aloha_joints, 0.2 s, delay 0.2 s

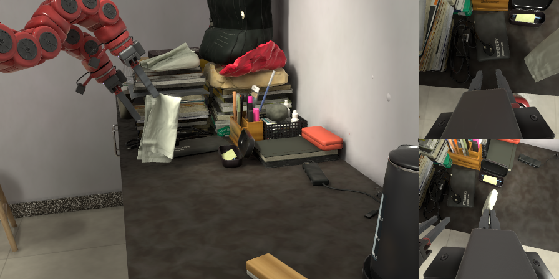R joints -44 2 6 31 -6 -35 35, 506 69 217, 50 6 -87, 14 -99 0, 3. L joints 12 -7 -9 33 -10 -26 -16, 456 224 126, 49 7 -87, 15 -99 0, 31. Torso joints 868. Camera 415 -1273 474, 16 95 -28, 98 -18 -5
[0.210, -0.126, -0.162, 0.572, -0.173, -0.458, -0.275, 0.39, -0.775, 0.028, 0.105, 0.548, -0.112, -0.618, 0.610, 0.04, 0.868]

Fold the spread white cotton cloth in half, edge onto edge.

[0.209, -0.126, -0.162, 0.572, -0.173, -0.458, -0.275, 0.39, -0.553, -0.017, 0.120, 0.553, 0.003, -0.561, 0.489, 0.07, 0.868]
